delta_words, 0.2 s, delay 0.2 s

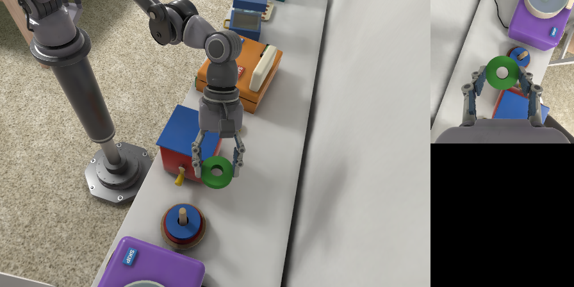R 45 509 260, 3 86 -51, -100 0 -5, 63. Camera 1485, 7 84 53, 100 -8 0

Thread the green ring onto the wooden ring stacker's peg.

R left 60 down 24 near 55 cw 1 close 10
